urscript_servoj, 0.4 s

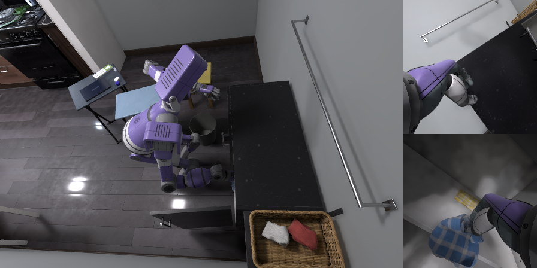R joints 26 23 -6 112 5 -44 20, 499 -238 492, 24 0 -97, 97 0 24, 0, tips 15 36 125, 17 51 126, 4 50 125, -13 47 122. L joints -43 46 43 144 34 4 18, 358 282 709, 57 -22 -79, -74 26 -61, 28, tips 15 -25 124, 21 -68 125, 4 -68 125, -13 -69 122. Torso joints 189. Base. Camera 439 -645 1750, -15 52 -84, 99 4 -15
servoj([0.4473, 0.4061, -0.1107, 1.9483, 0.0939, -0.7692, 0.3502]) # right
rq_move(255) # right
set_thumb([0.015, 0.036, 0.125]) # right
set_index([0.017, 0.051, 0.126]) # right
set_middle([0.004, 0.050, 0.125]) # right
set_ring([-0.013, 0.047, 0.122]) # right
servoj([-0.7557, 0.8039, 0.7540, 2.5167, 0.5965, 0.0766, 0.3107]) # left
rq_move(181) # left
set_thumb([0.015, -0.025, 0.124]) # left
set_index([0.021, -0.068, 0.125]) # left
set_middle([0.004, -0.068, 0.125]) # left
set_ring([-0.013, -0.069, 0.122]) # left
set_torso([0.189])
set_base([0.000, 0.000, 0.0000])

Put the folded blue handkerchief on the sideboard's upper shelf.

servoj([0.5184, 0.4077, -0.1291, 1.8929, 0.1214, -0.7906, 0.3392]) # right
set_thumb([0.017, 0.061, 0.115]) # right
set_index([0.019, 0.037, 0.120]) # right
set_middle([0.005, 0.042, 0.122]) # right
servoj([-0.7566, 0.8036, 0.7542, 2.5167, 0.5963, 0.0777, 0.3105]) # left
rq_move(182) # left
set_base([0.000, 0.000, 0.0003])
